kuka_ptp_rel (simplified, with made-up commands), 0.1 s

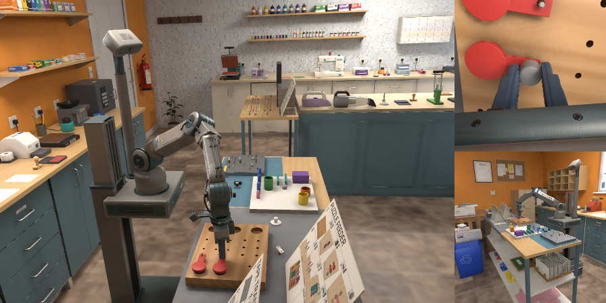R joints 27 56 -43 77 39 63 94, 446 -479 73, -1 0 -100, -19 98 0, 24. Torso joints 532. Base. Camera 593 -1512 814, -10 94 -34, 99 9 -4

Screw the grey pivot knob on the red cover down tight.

PTP_REL {A1 1.31, A2 -0.89, A3 2.54, A4 0.01, A5 -2.26, A6 -0.80, A7 -10.38}
GRIP(34.6)
